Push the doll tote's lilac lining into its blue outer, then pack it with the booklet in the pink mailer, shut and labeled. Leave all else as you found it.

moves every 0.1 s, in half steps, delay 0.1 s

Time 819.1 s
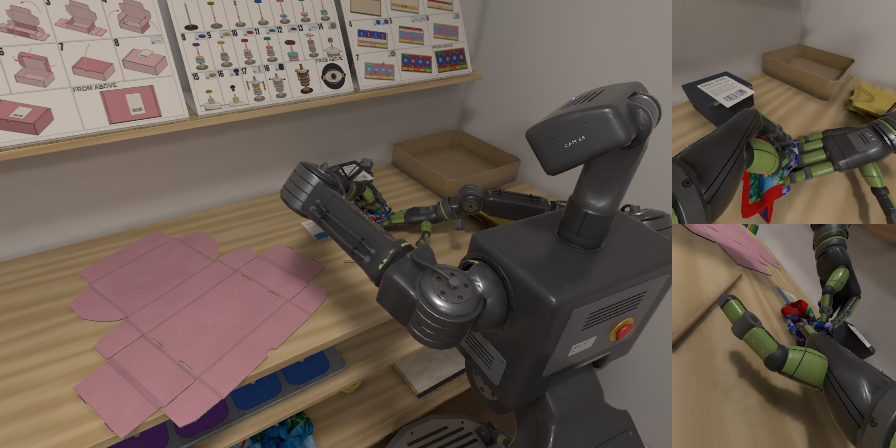C535 R556688497477597506406476523096t620535537i527643596m504652604r483642600l463616593e664647471 L536666506567574492489500401000t516458623i525448626m506451623r491462558l480462555e490600418

Lt498542499i497462497m501457500
Lt499557497i495455496m500454498r500500502l500500501
Lt500539497i499464497m499464499l500500501
Lt501516499i502482500m500483501
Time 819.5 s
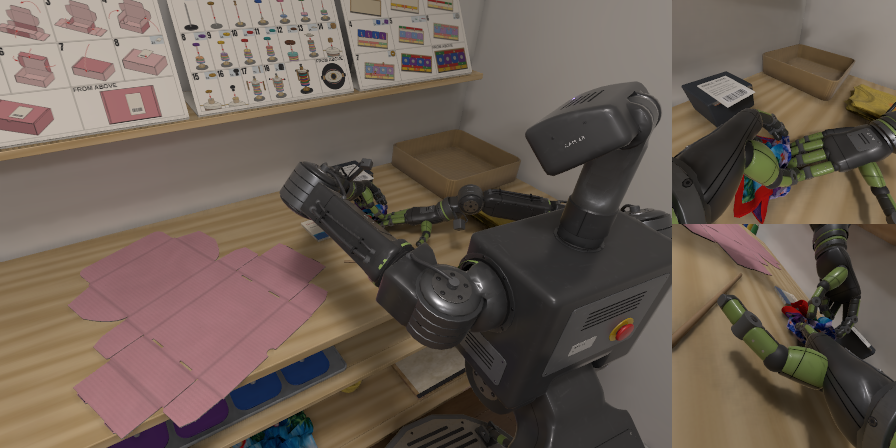C535 R556688497477597506406476523096t620535537i527643596m504652604r483643600l463616593e664647471 L536666506567574492489500401071t515496624i521411624m507410624r490460565l479462558e490600418

Lt500501501l500499501
Lt500498501i502502501
Lm500501500l500499501
hold
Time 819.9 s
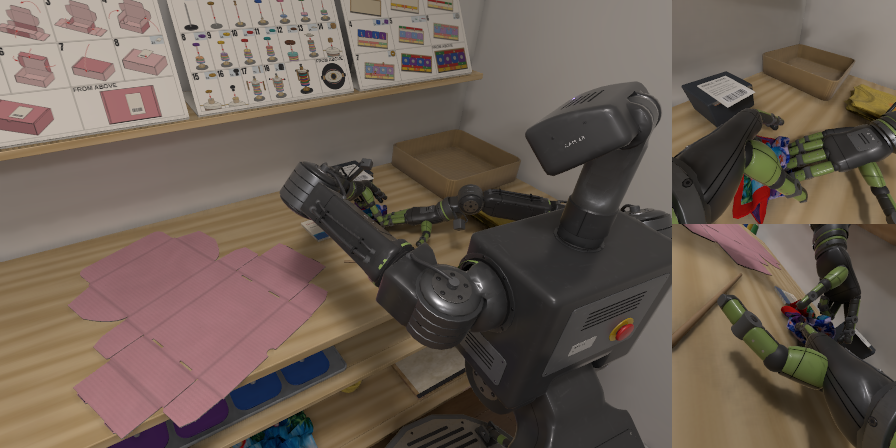C535 R556688497477597506406476523096t620535537i527643596m504652604r483643600l463616593e664647471 L536666506567574492489500401096t515512623i524394624m507394625r490460566l479461560e490600418

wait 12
L499496498501502502500
L499494498501502504500
L497492500501502504500
L496490501501504507500
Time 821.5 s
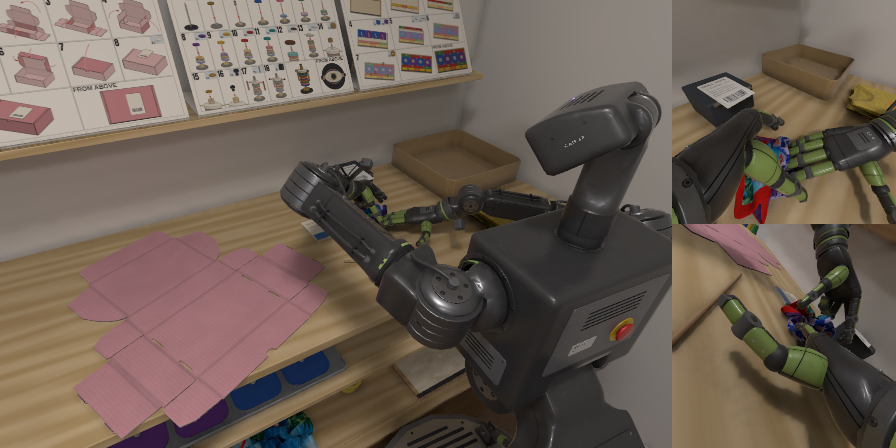C535 R556688497477597506406476523096t620535537i527643596m504652604r483643600l463616593e664647471 L536665506565575492488500401096t515512623i524394624m507394625r490460566l479461560e490599418

L494488500502504509500
L496486501502504509500
L496486501501506507500
L494488500501506507500
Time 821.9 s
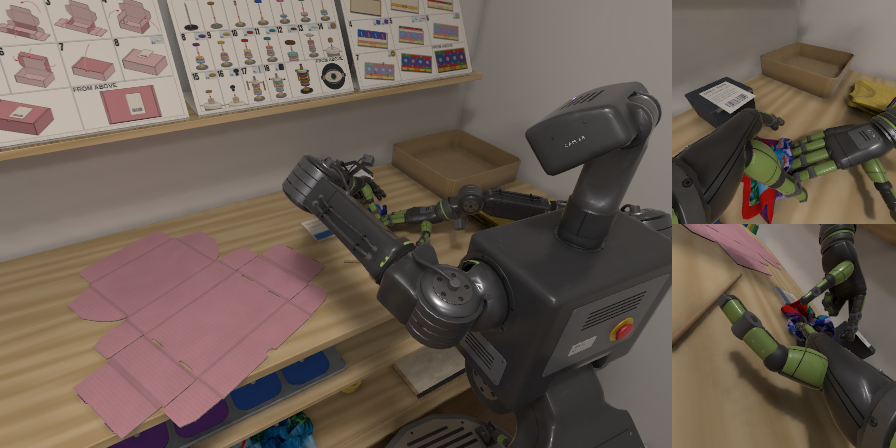C535 R556688497477597506406476523096t620535537i527643596m504652604r483643600l463616593e664647471 L535663507561579491485500401096t515512623i524394624m507394625r490460566l479461560e492596419

L492490499502504509500
L490492501502504512500
L490492501502504512500
L490496501502504509500
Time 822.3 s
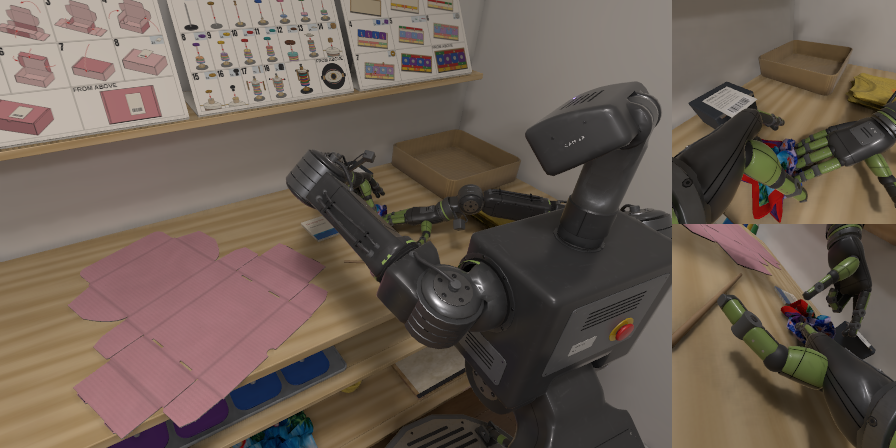C535 R556688497477597506406476523096t620535537i527643596m504652604r483643600l463616593e664647471 L532662507554583489481500402096t515512623i524394624m507394625r490460566l479461560e494593420

L487498500502504509500
L487498500502504509500
L489496499502504509500
L493496498502504506500
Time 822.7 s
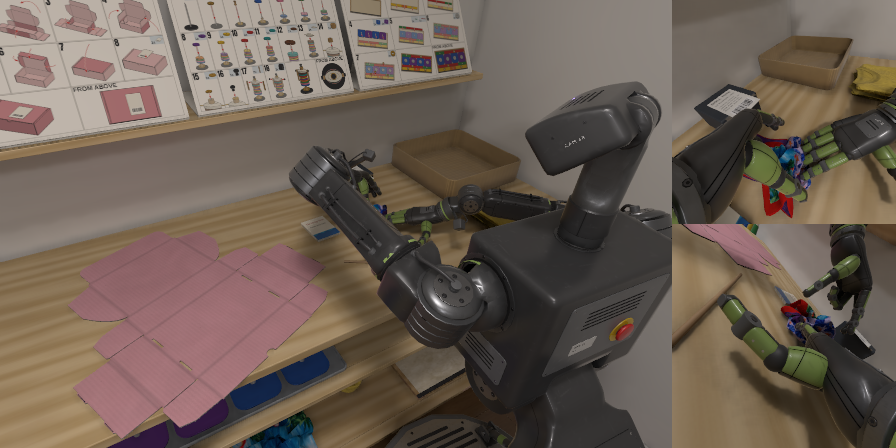C535 R556688497477597506406476523096t620535537i527643596m504652604r483643600l463616593e664647471 L530662508549587489478500402096t515512623i524394624m507394625r490460566l479461560e494593420

L496496498501502504500
hold
L499498498
hold
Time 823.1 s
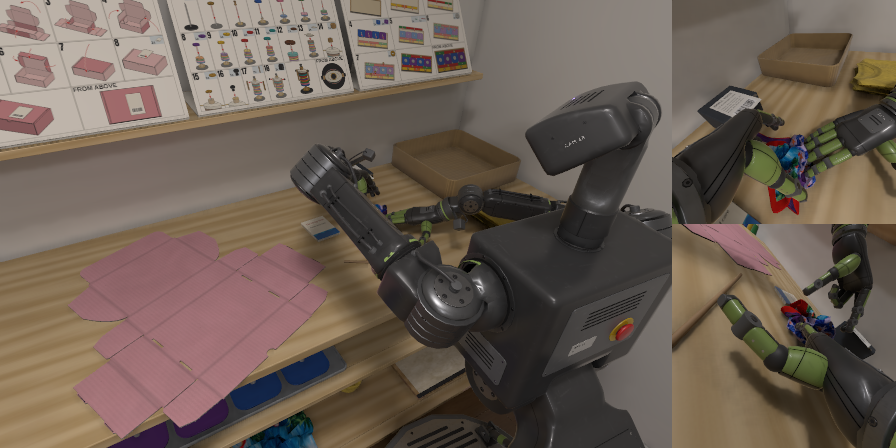C535 R556688497477597506406476523096t620535537i527643596m504652604r483643600l463616593e664647471 L529662508546588489476500403096t515512623i524394624m507394625r490460566l479461560e495592420

hold
L499494498
R500500500502500499500 L499490498
R500500500506500498500 L496484498
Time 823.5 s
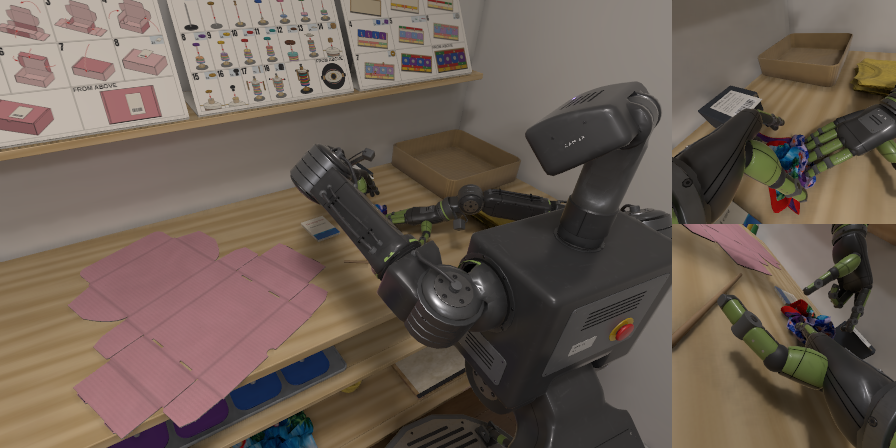C535 R556688497477597506406476523096t620535537i527643596m504652604r483643600l463616593e664647471 L528661508546588489476500403096t515512623i524394624m507394625r490460566l479461560e495592420

R502500499507498499500 L493480498
R509502498504494499500 L489476496502496499500
R516500500504492499500 L486476493500494497500
R521498500503488497500 L482474491499492496500
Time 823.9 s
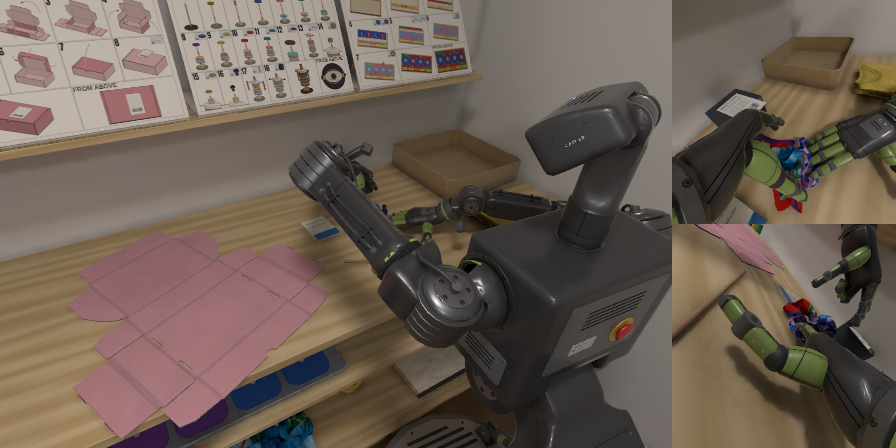C535 R558689497478597509405476519096t620535537i527643596m504652603r483643600l463616593e664647470 L527657508546588490478500402096t515512623i524394624m507394625r490460566l479461560e494590419

R524498498500484497500 L481474490499492496500
R527498498500484497500e520480502 L480472488499492496500
R527498498500484500500e518482500 L480474488499490496500
R526496499500484500500 L480476488499490496500
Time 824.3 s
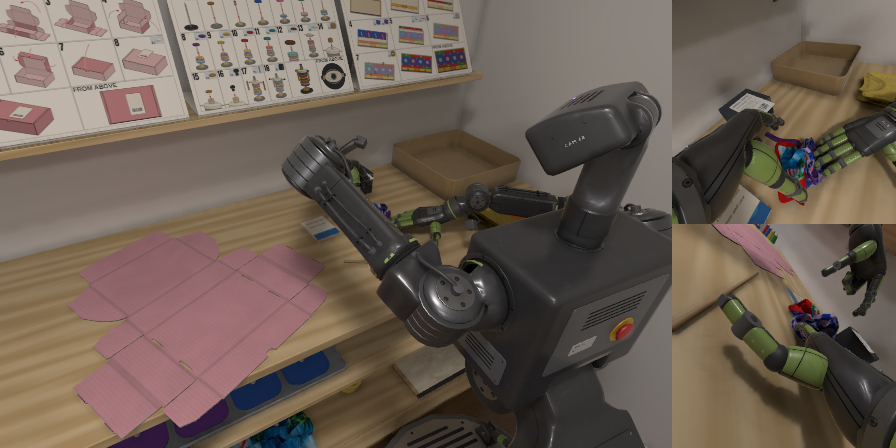C535 R563689497478597507403478508096t620535537i527643596m504652603r483643600l463616593e668644470 L522652506550586492485500401096t515512623i524394624m507394625r490460566l479461560e492587415

R523496502500482497500 L481476487500490494500
R518496506500480497500 L484480487500492494500
R512496508499478498500 L488484486499494496500
R507498512500476500500 L491488486499494498500
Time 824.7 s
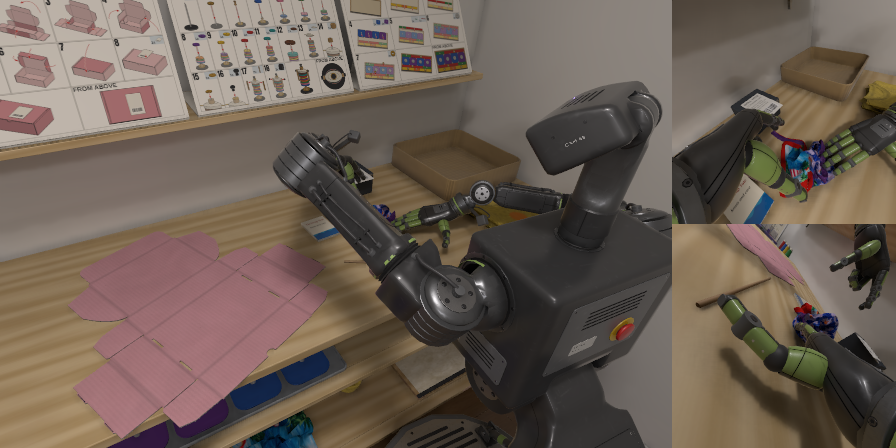C535 R568689498478597504403478494096t620535537i527643596m504652603r483643600l463616593e670642470 L519647504553584496492500400096t515512623i524394624m507394625r490460566l479461560e489583411

R507498515502474499500 L493490488500494497500
R506498513500474497500 L491490486500494497500
R503498513502474499500 L491490486500494497500
R506498513502474499500 L490488488500494497500
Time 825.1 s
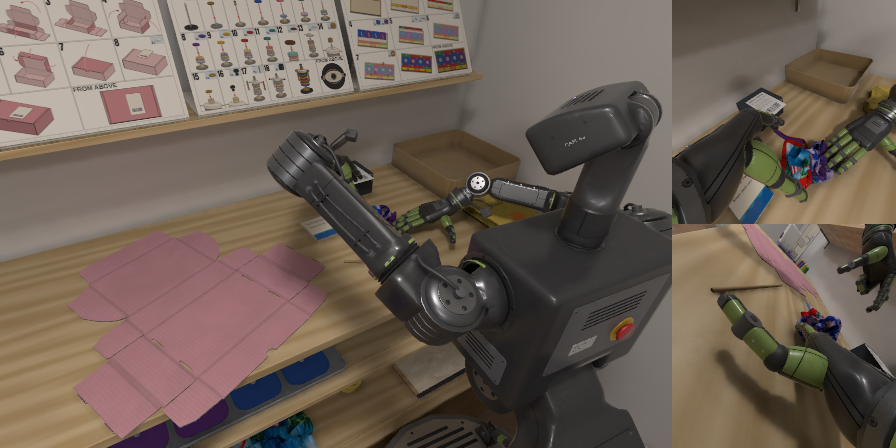C535 R569689501478598500406479475096t620535537i527643596m504652603r483643600l463616593e666643472 L517646502555583498496500400096t515512623i524394624m507394625r490460566l479461560e487581408

R506496513500474497500 L491490486500494497500
R505496512500476500500 L494490487499494498500
R505496512500478500500 L493490488499496498500
R505498509502484499500 L494492490502496499500
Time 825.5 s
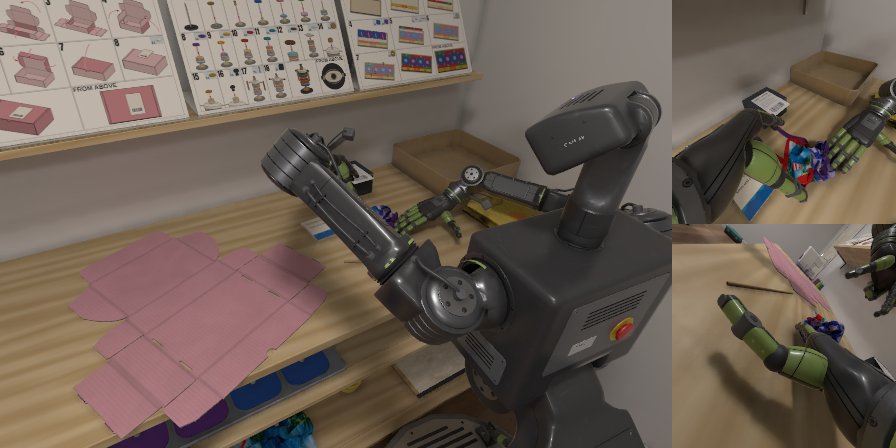C535 R570688504479598496412479457096t620535537i527643596m504652603r483643600l463616593e660643474 L515644499557582500501500400096t515512623i524394624m507394625r490460566l479461560e485579404

R502498506502490499500 L495494494
hold
R502498499500498500500
hold
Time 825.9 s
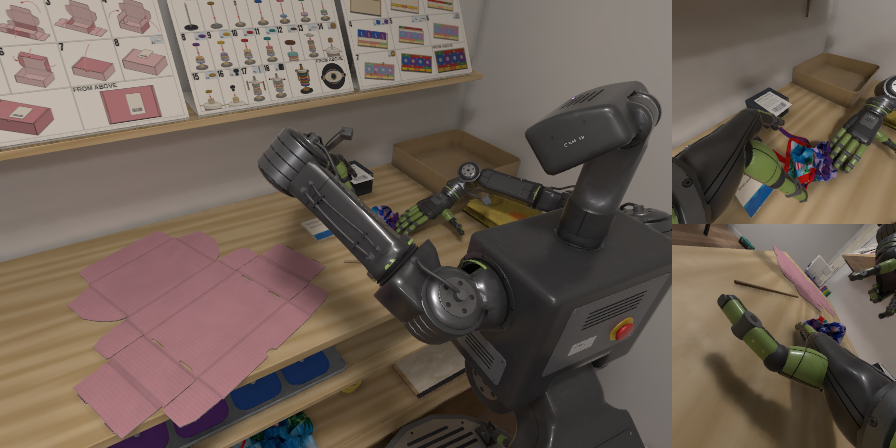C535 R571688505479598495415480451096t620535537i527643596m504652603r483643600l463616593e656643475 L514643499557582502502501400096t515512623i524394624m507394625r490460566l479461560e484578402

hold
L506500485
L512504471499502498500
L520506455500504500500
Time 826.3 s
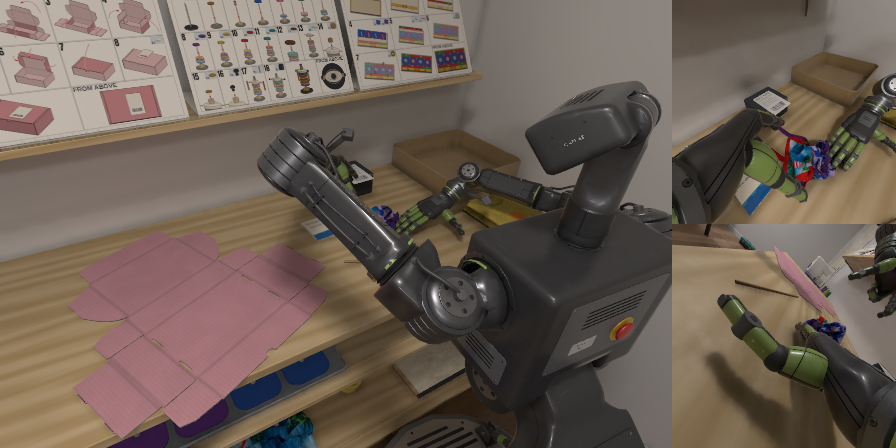C535 R571688505479598494415479451096t620535537i527643596m504652603r483643600l463616593e656643475 L515643497557582501502500400096t515512623i524394624m507394625r490460566l479461560e484577402

L525508445500504500500
L521506454500504500500
L516504466
L509502482
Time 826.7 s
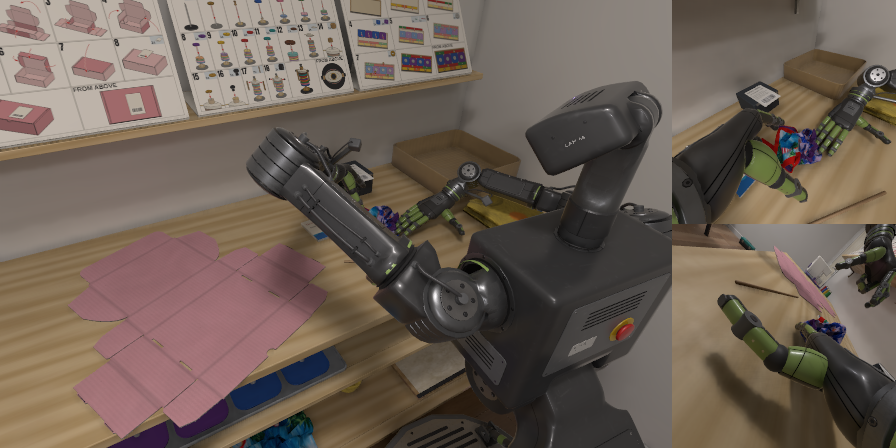C535 R571688505479598495415479451096t620535537i527643596m504652603r483643600l463616593e656643475 L519645487557582500499500400096t515512623i524394624m507394625r490460566l479461560e481575395

hold
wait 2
L503496500
L507492505504502499500
L515490511510502497500e500508506
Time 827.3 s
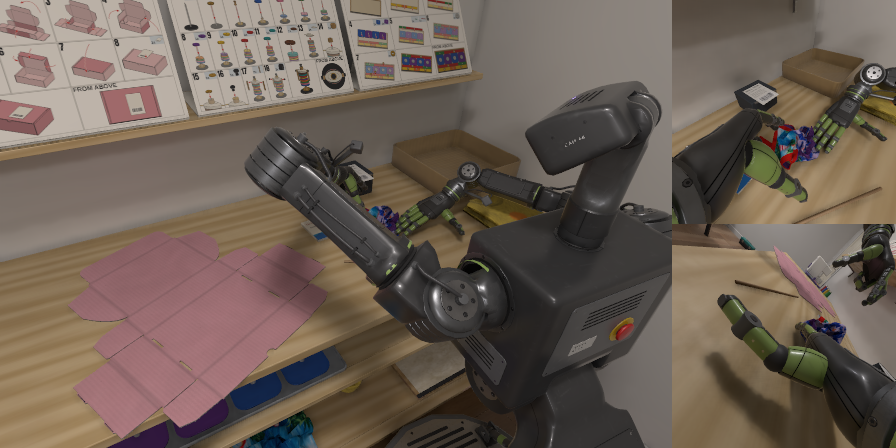C535 R571688505479598495415479451096t620535537i527643596m504652603r483643600l463616593e656643475 L520645486557582499499500400096t515512623i524394624m507394625r490460566l479461560e481574394

L518486519515500496500e499510508
L525482523519500495500e498514510
L527478529522500495500e495518509
L528476534525498495500e495522512
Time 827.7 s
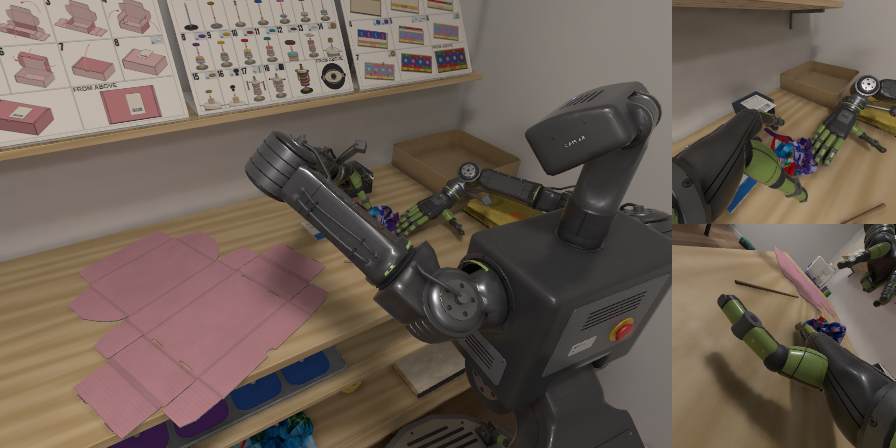C535 R571688505479598495415479451096t620535537i527643596m504652603r483643600l463616593e656643475 L525642491560579509498513401096t515512623i524394624m507394625r490460566l479461560e480577396

L527474538526494497500e492528512
L523474540526490497500e492530512
L518476540524486498500e493532514
L514480538520484502500
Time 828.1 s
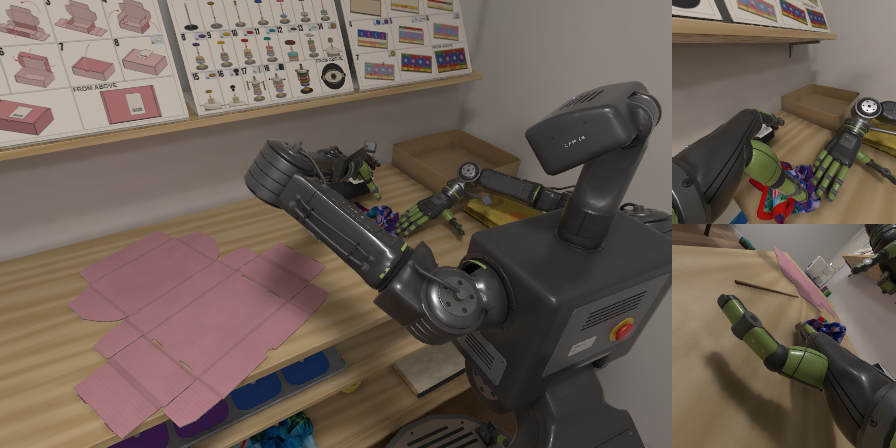C535 R571688505479598495415479451096t620535537i527643596m504652603r483643600l463616593e656643475 L530637501561574527504531405096t515512623i524394624m507394625r490460566l479461560e479583399

L510486534515484506500
L505492527509482508500e493536514
L503502519501484510500e495536512
L505514509492488512500e496538514
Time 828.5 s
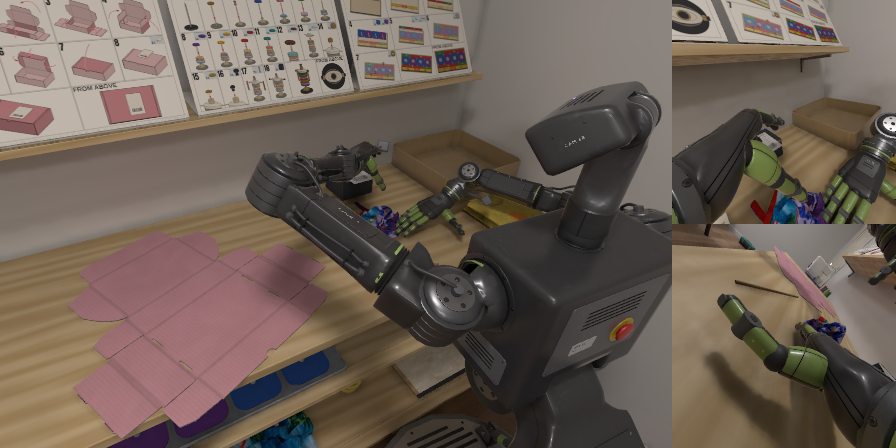C535 R571688505479598495415479451096t620535537i527643596m504652603r483643600l463616593e656643475 L532635509553574540514539409096t515512623i524394624m507394625r490460566l479461560e478590401

L509522498485492513500e497536513
L512524487480500514500e499538514
L516528476476508515500e498536510
L514526470476514515500e499530508
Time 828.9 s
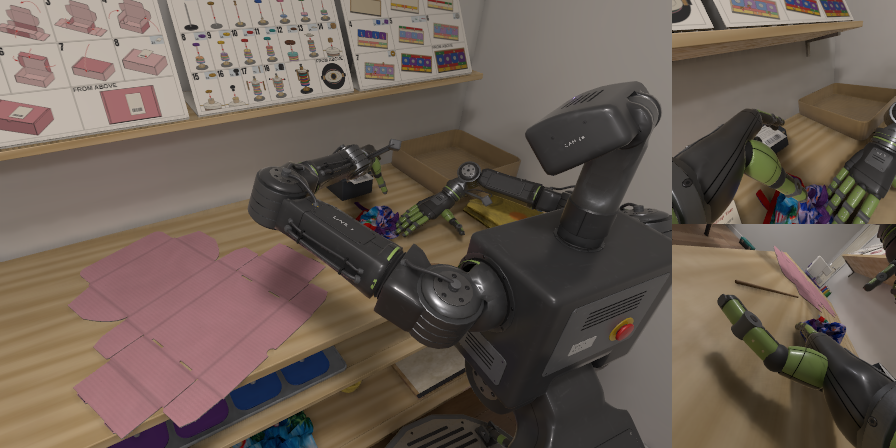C535 R571688505479598495415479451096t620535537i527643596m504652603r483643600l463616593e656643475 L533640508545583534514531406096t515512623i524394624m507394625r490460566l479461560e477596403

L507522468477518516500e499532508
L499518467480522517500e497530503
L493512470484524516500e498530504
L487508472486526514500e498524501
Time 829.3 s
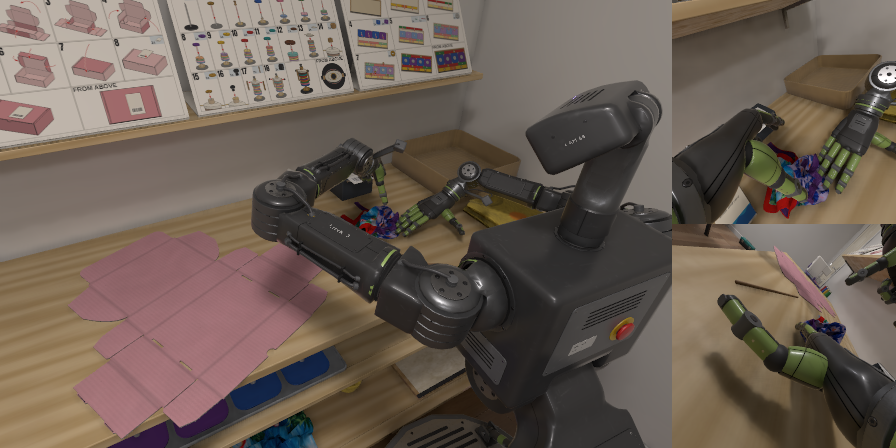C535 R571689505479598495415479451096t620535537i527643596m504652603r483643600l463616593e656643475 L534646500537592511497513401096t515512623i524394624m507394625r490460566l479461560e476604404

L484504474488526513500e500524503
L482504476491524511500e500522503
L484502477494522508500e500518503
L486500480494520505500e499514498
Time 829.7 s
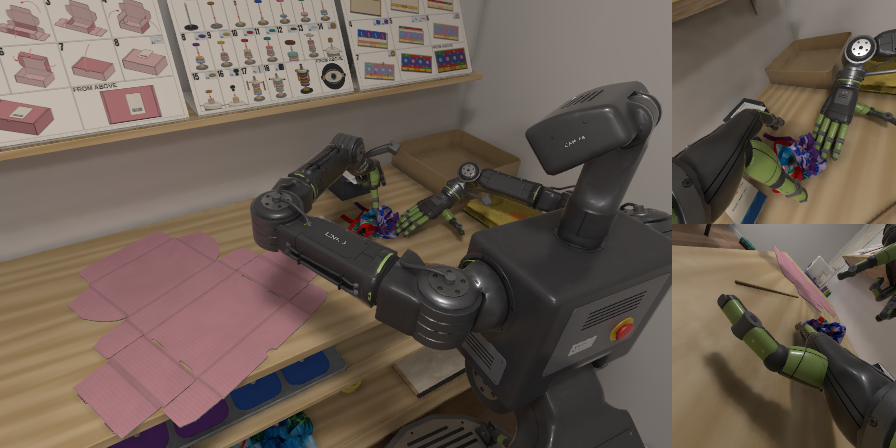C535 R571688505479598495415479451096t620535537i527643596m504652603r483643600l463616593e656643475 L531647495530595498480505402096t515512623i524394624m507394625r490460566l479461560e476608404

L490498482495518504500e500510500
Re498492504 L493498485497514503500e501512502
L495498491498510501500
hold
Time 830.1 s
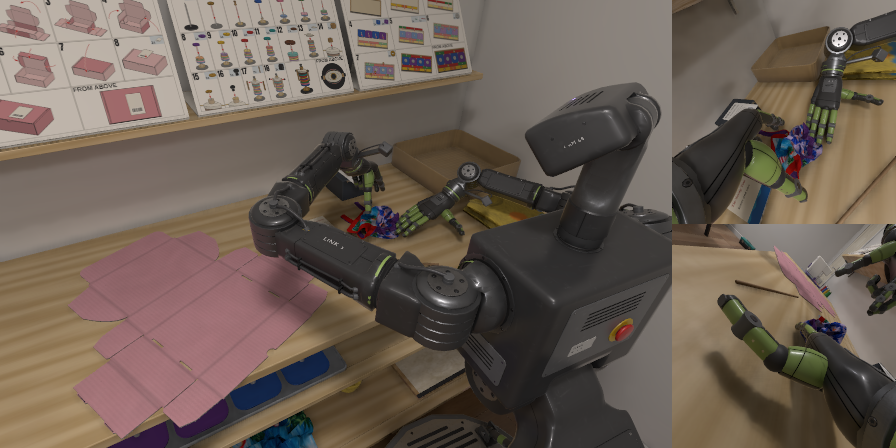C535 R571688505479598494415479451096t620535537i527643596m504652603r483643600l463616593e656642475 L528648491526596491466500406096t515512623i524394624m507394625r490460566l479461560e476611404

L500500497
hold
hold
Lt500503499i498494498m497493500r500505502l502503502
Lt500504498i498492496m498482494r500500507l501500506
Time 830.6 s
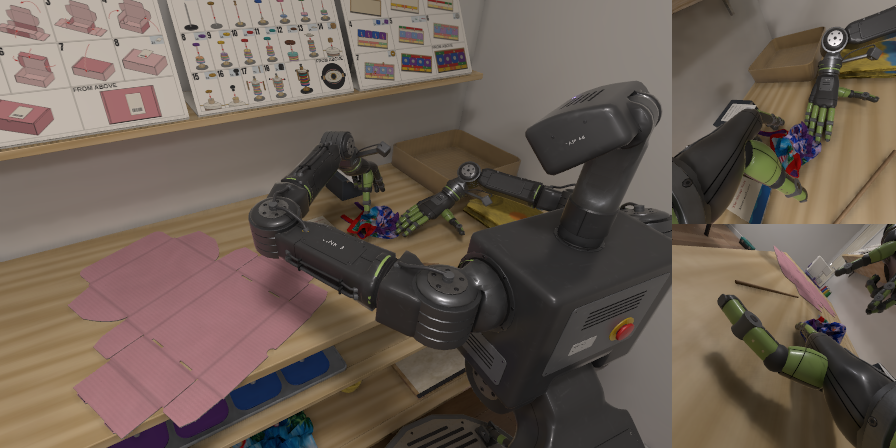C535 R571688505479598495415479451096t620535537i527643596m504652603r483643600l463616593e656642475 L528648491526596490465500406096t515512623i524394624m506394625r490460566l479461560e476611404

Lm499481494r499498510l500498508
Lm500482492r498497510l498498509
Lm500485492r498496510l498497509
Lm500487493r499495510l498496509
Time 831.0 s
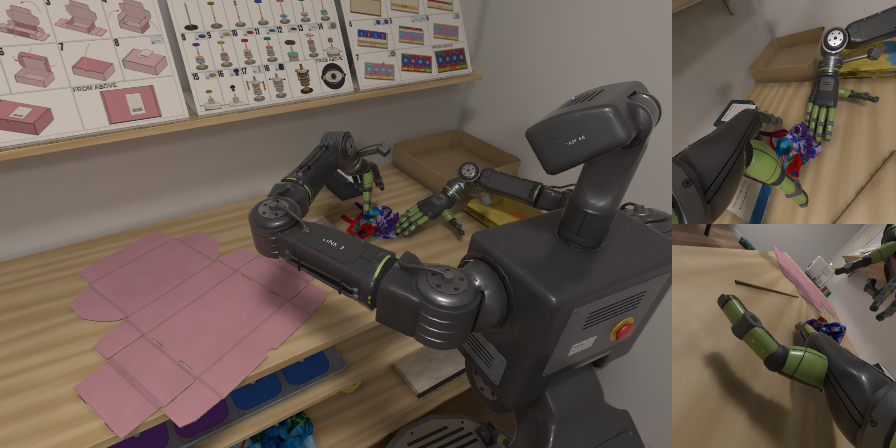C535 R571688505479598495415479451096t620535537i527643596m504652603r483643600l463616593e656642475 L528647491526596490465500406096t515516621i522390622m505368616r488459579l478460571e476611404

Lm500491495r500494510l499495508
Lm500494497r500493510l500494508
Lm500494497r500492509l500493508
Lm500495497r500491509l500492507
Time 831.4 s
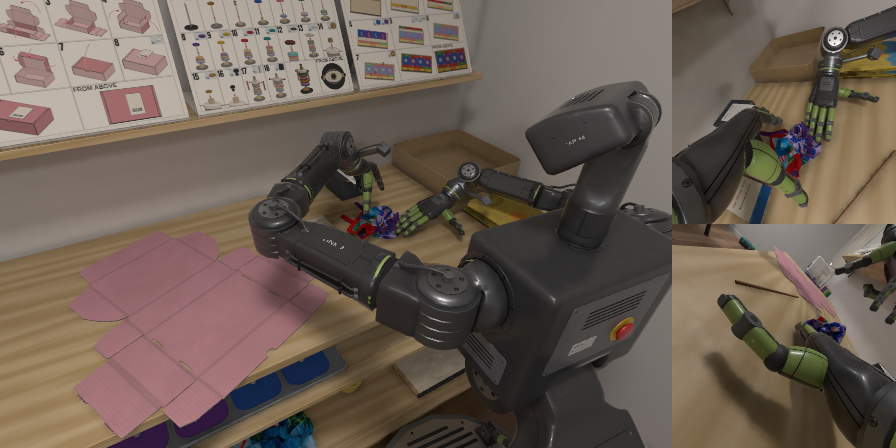C535 R571688505479598495415479451096t620535537i527643596m504652603r483643600l463616593e656642475 L528647491526596490465500406096t515516621i522390622m505358611r489452591l476454581e476611404

Lm500495496r500490508l500491507
Lm500496497r500489508l499491506
Lr499488507l499490506
L500500500r499487506l499489505
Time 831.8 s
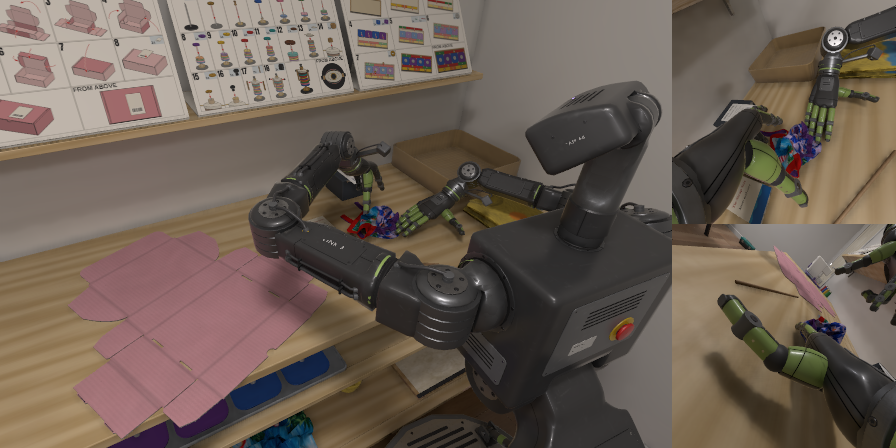C535 R571688505479598495415479451096t620535537i527643596m504652603r483643600l463616593e656642475 L528647491526596490465500406096t515516621i522390622m505351606r488439602l476443590e476611404

L500504503r499486505l499489504
L501508507r499486504l498488503
L502512509500502500500r499485503l498488502
L502514512r499485502l497488501
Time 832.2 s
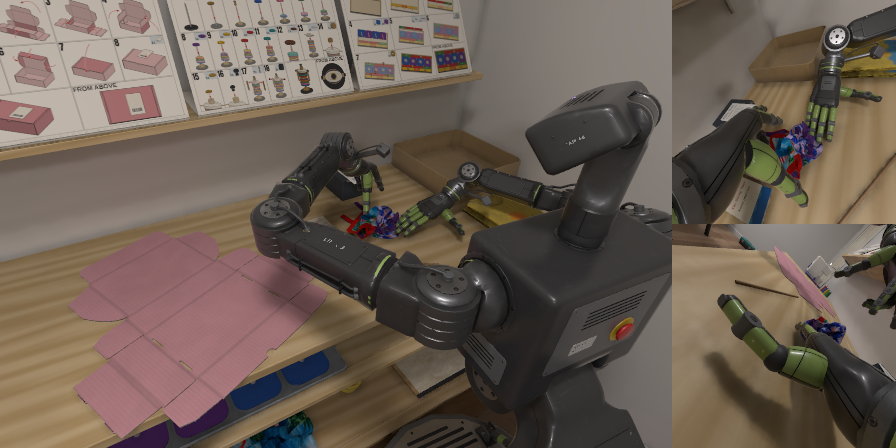C535 R571688505479598495415479451096t620535537i527643596m504652603r483643600l463616593e656642475 L528649492526596490464500407096t515516621i522390622m505350606r487421609l474428596e476612405

L500514513500502500500r499484501l497487500
L500514513r499484499l497487499
L502516512r499484498l497487498
L502516512501502502500t500501500r499488499l498490499
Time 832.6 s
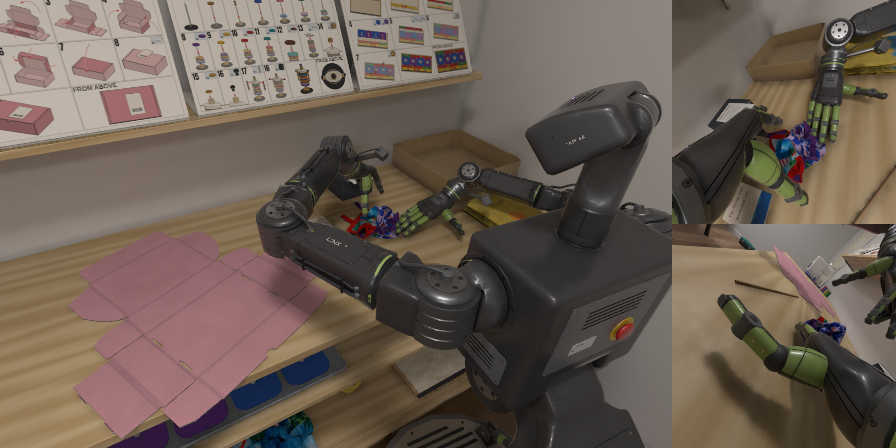C535 R571688505479598495415479451096t620535537i527643596m504652603r483643600l463616593e656642475 L528653495526596490463500407096t515516621i522390622m505350606r485400610l470411596e478614408

L500516513r500491500l499493499
L500514513r500493500l499495500
L500514513500502500500r500494500l499495500
L500514513r500494500l499495500
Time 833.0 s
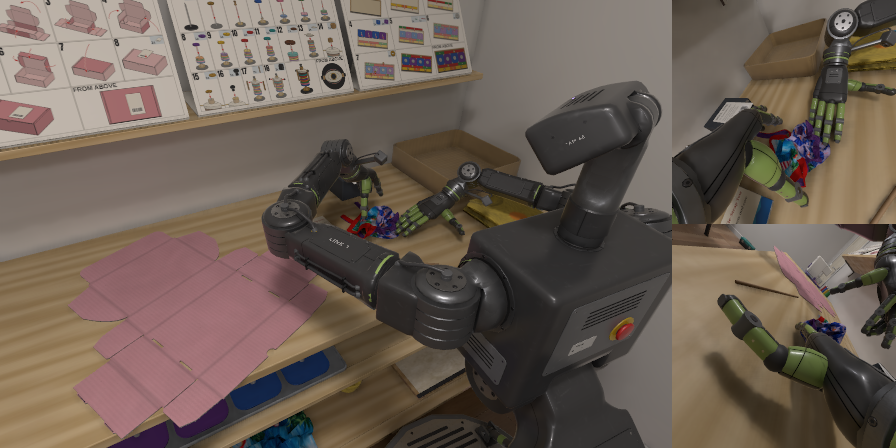C535 R571688505479598495415479451096t620535537i527643596m504652603r483643600l463616593e656642475 L528657499525596489462500408096t515517621i522390622m505350606r485386610l468400595e481616411

L502516512r500494500l499495500
L500516513r499494500l499495500
L500514513500502500500r499494499l499495499
L502514512r499494499l499495499
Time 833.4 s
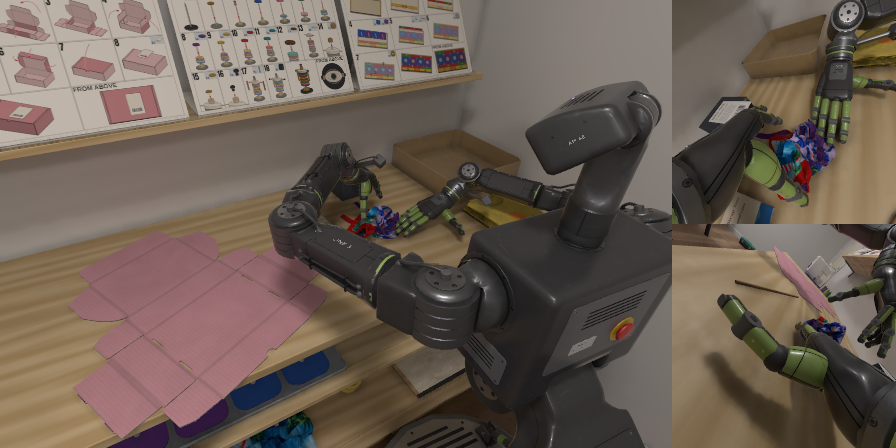C535 R571688505479598495415479451096t620535537i527643596m504652603r483643600l463616593e656642475 L528661502525596489461500408096t515517621i522390622m505350606r484379610l466394595e483618413

L501514510r500494498l499495498
L501510507r500494498l499495498
L501504504r500494498l499495498
Lr500495498l499496498
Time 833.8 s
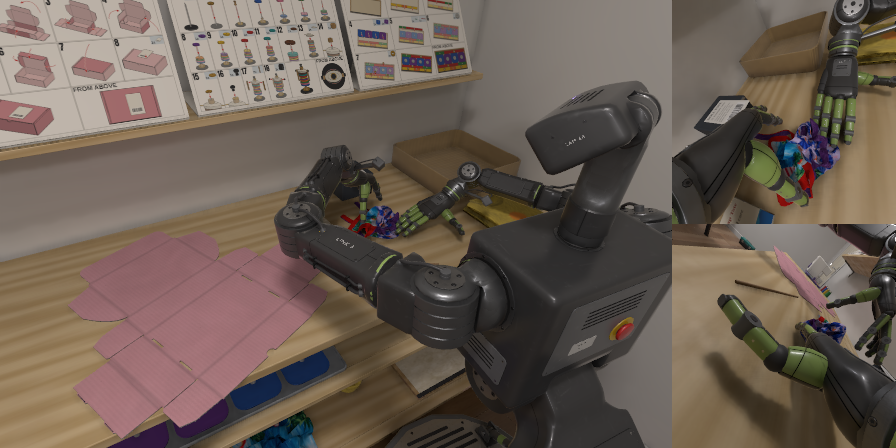C535 R571688505479598495415479451096t620535537i527643596m504652603r483643600l463616593e656642475 L529664504525596489460500408096t515517621i522390622m505350606r484371607l465388592e485620415

Lr499495498l499496498
L499498498r499495497l499496497
L499498498500502500500r499495497l499496497
Lr500495497l499496497
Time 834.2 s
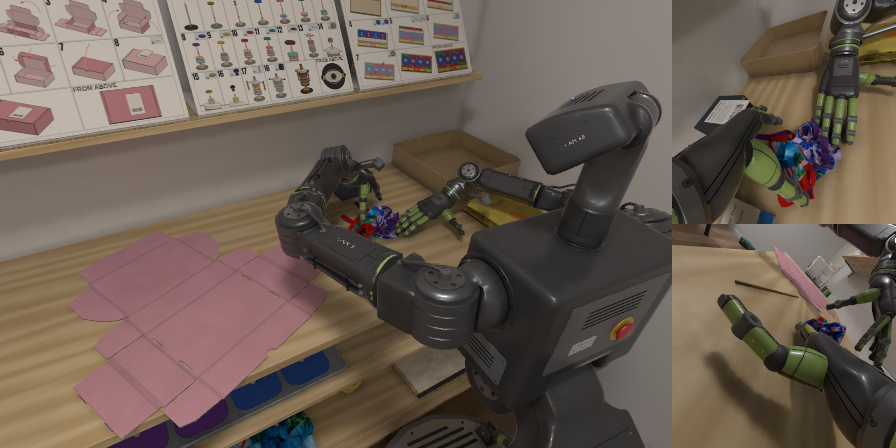C535 R571688505479598495415479451096t620535537i527643596m504652603r483643600l463616593e656642475 L528664504525596489460500408096t515517621i522390622m505350606r483364604l464382589e486620415

Lr500496497l499497498
Lt500496502i500504502m500496496r500495496l499498498
Lt500493503r500496496l499498498
hold
Lr500499499
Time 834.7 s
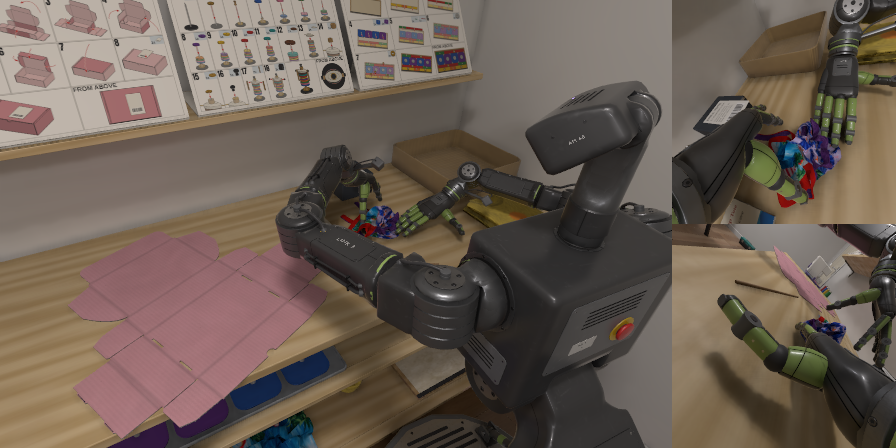C535 R571688505479598495415479451096t620535537i527643596m504652603r483643600l463616593e656642475 L529664504525596488460500409096t515513623i521393624m505347603r483356599l462378586e486620416

hold
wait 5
L505500496500498500500
L509504495500496500500
L515510496500492500500
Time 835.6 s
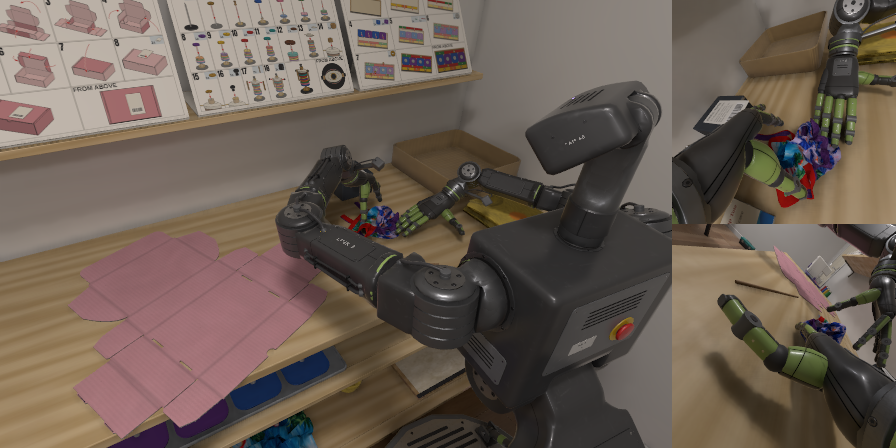C535 R571688505479598495415479451096t620535537i527643596m504652603r483643600l463616593e656642475 L529664504525596488460499408096t515510624i521394624m505347602r483355598l462377585e486620415

L519514495500492500500
L519514495500492500500
L516516494500492500500
L510516497e501502502
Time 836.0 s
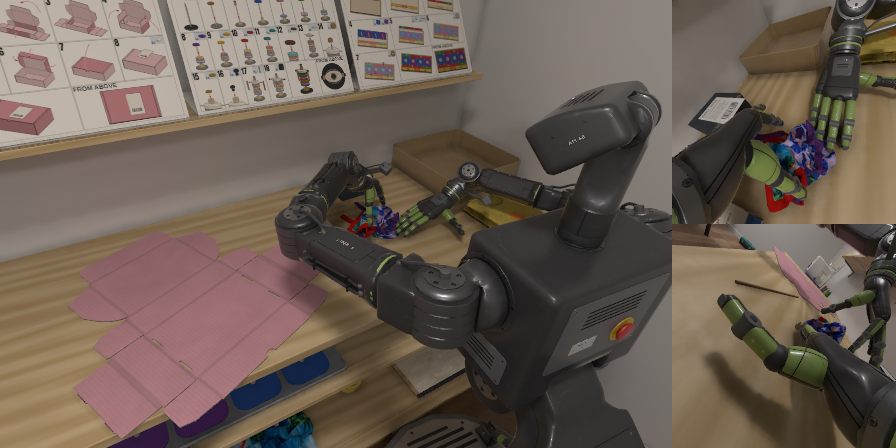C535 R571688505479598495415479451096t620535537i527643596m504652603r483643600l463616593e656642475 L533668504526596490466499406096t515510624i522394624m505347602r483355598l462377585e485621415

L503516497e503502503
L499514498501502502500
L499516498500504500500
L499512498
